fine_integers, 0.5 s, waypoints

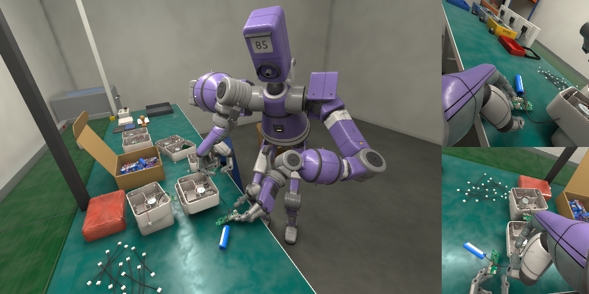R 663 -35 149, 6 30 -95, 34 -90 -26, 5, tips 18 33 106, 18 62 108, 6 43 74, -10 40 66. L 650 4 25, 38 -79 -48, -89 -45 4, 29, tips 11 -23 124, 15 -77 126, 3 -57 125, -10 -40 66. Camera 1087 201 479, -79 -42 -45, -42 90 -9
66292,-3516,14917,-28075,-4870,-1542,485,1752,3262,10635,1818,6182,10770,636,4313,7389,-989,4038,6629,64951,356,2468,19801,-11870,11318,2945,1097,-2280,12405,1474,-7744,12567,283,-5706,12475,-989,-4019,6630

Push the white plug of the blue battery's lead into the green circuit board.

66285,-3483,14906,-28074,-4871,-1542,481,1760,3268,10635,1807,6226,10801,634,4322,7408,-989,3973,6656,64527,1261,2468,19800,-11873,11318,2972,1058,-2259,12404,1462,-7695,12566,289,-5705,12472,-992,-3981,6636
